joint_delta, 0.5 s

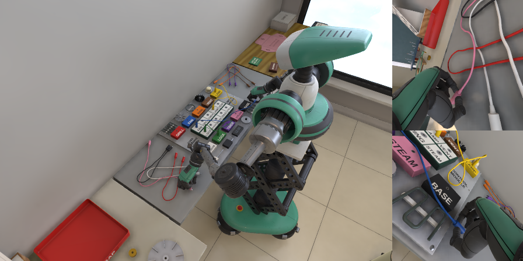R joints 15 95 -67 138 -4 -41 84, 283 -291 829, 2 -7 -100, 98 17 0, 1, tips 18 35 106, 18 58 107, 6 43 66, -10 40 59, -21 39 53. L joints 8 82 -44 120 30 -93 104, 274 460 826, -35 17 -92, -44 -90 0, 2, tips 19 -34 106, 18 -58 107, 6 -45 63, -10 -43 56, -22 -42 51. Torso joints 317. Base. Camera -98 951 1942, 37 -55 -75, -83 -56 0

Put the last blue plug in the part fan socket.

R512502519504548498468499t501510495i502491495m500501497r500501498l500501498 L500500500500500500500498t501490494i502508496m500500500r500500500l501501501 B500500500
